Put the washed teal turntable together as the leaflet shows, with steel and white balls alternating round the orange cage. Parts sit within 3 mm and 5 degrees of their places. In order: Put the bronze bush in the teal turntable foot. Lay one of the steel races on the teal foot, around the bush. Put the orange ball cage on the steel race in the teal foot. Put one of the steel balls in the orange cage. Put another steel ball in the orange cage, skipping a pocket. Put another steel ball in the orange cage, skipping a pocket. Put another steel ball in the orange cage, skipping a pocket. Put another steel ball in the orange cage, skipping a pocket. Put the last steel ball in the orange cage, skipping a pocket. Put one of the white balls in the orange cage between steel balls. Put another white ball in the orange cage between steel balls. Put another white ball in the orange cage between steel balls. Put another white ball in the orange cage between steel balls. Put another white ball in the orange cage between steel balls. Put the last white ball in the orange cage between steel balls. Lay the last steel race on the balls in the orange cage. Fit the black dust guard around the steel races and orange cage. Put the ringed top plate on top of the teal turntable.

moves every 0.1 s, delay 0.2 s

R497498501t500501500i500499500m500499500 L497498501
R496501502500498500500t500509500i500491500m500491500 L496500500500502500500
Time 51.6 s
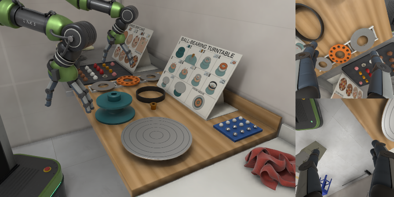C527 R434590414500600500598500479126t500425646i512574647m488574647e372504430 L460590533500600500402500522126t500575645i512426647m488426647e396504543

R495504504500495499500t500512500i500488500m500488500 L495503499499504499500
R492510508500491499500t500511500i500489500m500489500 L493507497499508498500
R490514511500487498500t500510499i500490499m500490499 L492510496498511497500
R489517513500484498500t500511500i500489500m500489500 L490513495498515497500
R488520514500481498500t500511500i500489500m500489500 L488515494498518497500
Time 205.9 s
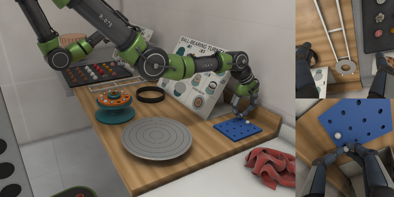C527 R594620454500600500400500492004t500489645i512512647m488509646e497555419 L459599562500600499483501599126t500586639i512415640m488415640e396576500

R440484485
R437486487
R436487489
R435488491
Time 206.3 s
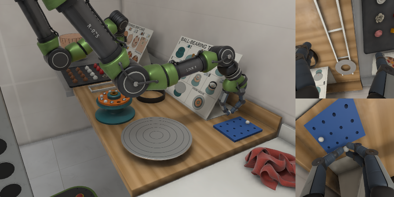C527 R578614449501600500400501492004t500489645i512512647m488509646e481568413 L459599562500600499483501598126t500586639i512415640m488415640e396576500

R435488492
R435489494
R435489496
R435489498
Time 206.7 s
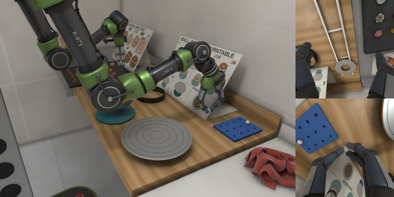C527 R555610446501600500400501492004t500489645i512512647m488509646e462576407 L459599562500600499483501598126t500586639i512415640m488415640e396576500

R434490500
R434490502
R435491504
R435491506
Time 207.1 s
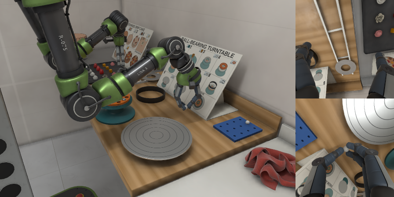C527 R533606445501600500400501492004t500489645i512512647m488509646e446579400 L459599562500600499483501598126t500586639i512415640m488415640e396576500

R435492508
R435493510t500507498i500492497
R435493511
R436494514
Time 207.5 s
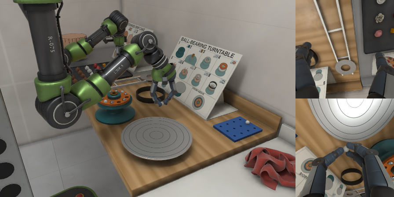C527 R510603447501600500400501492004t500489645i512512647m488509646e433580390 L459599562500600499483501599126t500586639i512415640m488415640e396576500

R436495516
R439497517
R443500518
R455504516
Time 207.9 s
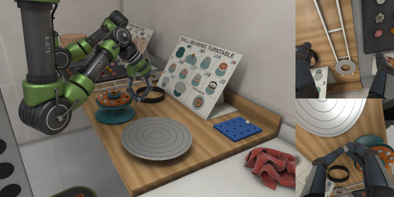C527 R487601451501600500400501492004t500489645i512512647m488509646e430578381 L459599562500600499483501599126t500586639i512415640m488415640e396576500

R469508512
R483512507
R492514503
R497513501
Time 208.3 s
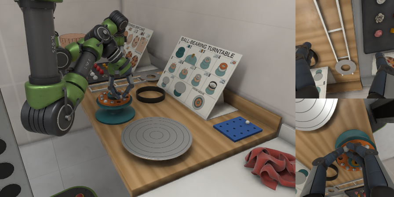C527 R471602457501600500400501492004t500489645i512512647m488509646e434578378 L459599562500600499483501599126t500586639i512415640m488415640e396576500

hold
hold
hold
hold
